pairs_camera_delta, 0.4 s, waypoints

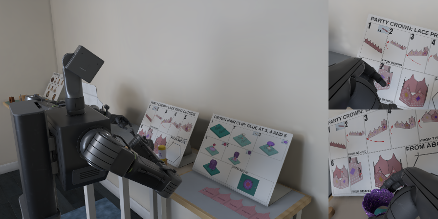R -114 197 1505, -42 38 83, 85 -15 50, 46, tips 13 10 105, 18 69 105, 3 68 105, -11 65 102, -23 64 92. L -201 95 1584, 74 64 -18, -42 24 -87, 21, tips 12 -16 105, 13 -62 106, 5 -36 62, -8 -34 55, -18 -33 50. Base. Camera 662, -2 -97 -26

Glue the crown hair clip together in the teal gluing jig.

R: position x=-2 y=+10 z=+4 rotation rx=-0.1 ry=+0.2 rz=+0.0 grip=-2 thumb thumb_x=+0 thumb_y=+2 thumb_z=+0 index index_x=+0 index_y=-2 index_z=+0 middle middle_x=+0 middle_y=-2 middle_z=+0 ring ring_x=+0 ring_y=+0 ring_z=+0 little little_x=+0 little_y=+0 little_z=+0 | L: position x=+0 y=+1 z=-1 rotation rx=+0.0 ry=+0.4 rz=+0.8 grip=-1 thumb thumb_x=+0 thumb_y=+0 thumb_z=+0 index index_x=+0 index_y=+0 index_z=+0 middle middle_x=+0 middle_y=+0 middle_z=-1 ring ring_x=+0 ring_y=+0 ring_z=-1 little little_x=+0 little_y=+0 little_z=+0 | base forward=+0 left=+0 turn_left=+0.0
